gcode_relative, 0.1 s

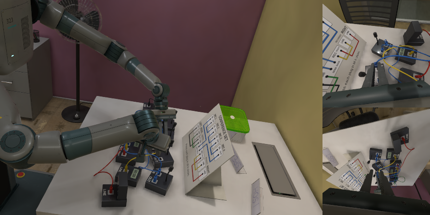R 730 -219 285, 16 56 -81, -96 27 0, 24. L 767 32 130, 22 -52 -83, -92 -40 1, 11. Base. Camera 727 -1021 949, 0 86 -51, 98 9 15

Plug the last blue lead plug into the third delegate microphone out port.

T2 G91 G1 X-0.1 Y-0.1 Z-9.1 A0.0 B0.0 C0.0 S0.3
